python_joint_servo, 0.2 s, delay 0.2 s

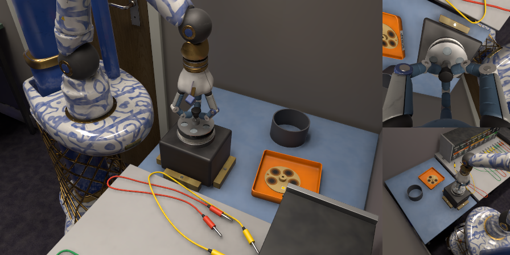R joints -19 8 6 119 -1 53 -166, 386 155 946, 0 1 -100, -98 -20 0, 21, tips 0 -19 131, 16 9 132, -16 8 131. Torso joints 474. Base. Camera 921 -311 1516, -58 49 -65, 65 76 -1
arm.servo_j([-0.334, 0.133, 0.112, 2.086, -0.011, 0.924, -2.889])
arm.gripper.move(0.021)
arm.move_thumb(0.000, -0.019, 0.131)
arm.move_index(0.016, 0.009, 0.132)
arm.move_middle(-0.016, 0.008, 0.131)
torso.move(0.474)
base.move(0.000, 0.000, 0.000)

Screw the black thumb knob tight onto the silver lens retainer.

arm.servo_j([-0.335, 0.135, 0.113, 2.087, -0.019, 0.921, -2.895])
arm.gripper.move(0.006)
arm.move_thumb(0.000, -0.012, 0.127)
arm.move_index(0.006, 0.003, 0.125)
arm.move_middle(-0.005, 0.002, 0.124)
